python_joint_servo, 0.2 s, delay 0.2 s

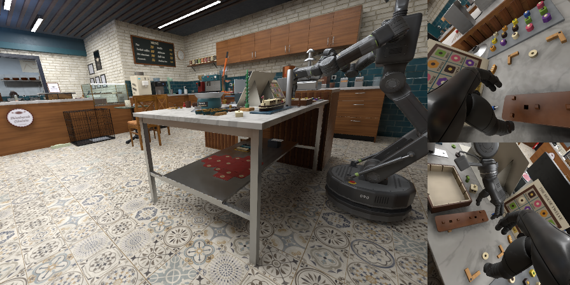R joints 51 38 -40 114 55 -85 18, 470 -134 1012, 0 0 -100, 82 57 0, 65, tips 15 6 124, 24 87 125, 6 87 126, -10 40 66, -22 39 59. L joints 59 11 -56 53 80 -54 -46, 599 -6 868, 6 -14 -99, -37 91 -15, 68, tips 15 -5 125, 24 -88 126, 7 -89 125, -10 -40 66, -22 -39 60. Torso joints 339. Base. Camera 46 1743 934, 63 -73 -27, -76 -65 -4
right.servo_j([0.890, 0.665, -0.704, 1.989, 0.964, -1.489, 0.317])
right.gripper.move(0.065)
right.move_thumb(0.015, 0.006, 0.124)
right.move_index(0.024, 0.087, 0.125)
right.move_middle(0.006, 0.087, 0.126)
right.move_ring(-0.010, 0.040, 0.066)
right.move_little(-0.022, 0.039, 0.059)
left.servo_j([1.031, 0.198, -0.981, 0.927, 1.403, -0.943, -0.798])
left.gripper.move(0.068)
left.move_thumb(0.015, -0.005, 0.125)
left.move_index(0.024, -0.088, 0.126)
left.move_middle(0.007, -0.089, 0.125)
left.move_ring(-0.010, -0.040, 0.066)
left.move_little(-0.022, -0.039, 0.060)
torso.move(0.339)
base.move(0.000, 0.000, 0.000)

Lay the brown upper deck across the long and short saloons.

right.move_thumb(0.015, 0.007, 0.124)
right.move_little(-0.021, 0.039, 0.058)
left.servo_j([1.060, 0.182, -1.022, 0.941, 1.482, -1.197, -1.050])
left.gripper.move(0.069)
left.move_index(0.024, -0.089, 0.126)
left.move_little(-0.021, -0.039, 0.060)
